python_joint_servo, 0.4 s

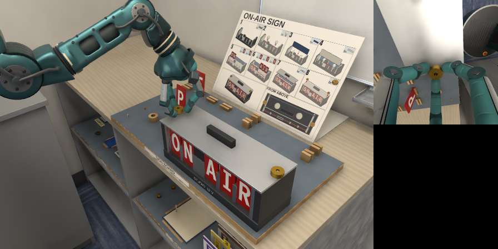R joints -9 17 93 -20 -76 -150, 530 35 153, -1 0 -100, -93 38 1, 26, tips 0 -21 151, 19 11 152, -19 11 151. Torso joints 830. Base. Camera 345 -598 555, 25 78 -57, 94 -35 -6
arm.servo_j([-0.158, 0.298, 1.618, -0.349, -1.320, -2.613])
arm.gripper.move(0.026)
arm.move_thumb(0.000, -0.021, 0.151)
arm.move_index(0.019, 0.011, 0.152)
arm.move_middle(-0.019, 0.011, 0.151)
torso.move(0.830)
base.move(0.000, 0.000, 0.000)

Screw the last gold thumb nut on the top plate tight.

arm.servo_j([-0.104, 0.270, 1.659, -0.116, -1.242, -2.972])
arm.gripper.move(0.030)
arm.move_thumb(0.000, -0.024, 0.153)
arm.move_index(0.020, 0.011, 0.152)
arm.move_middle(-0.019, 0.012, 0.152)
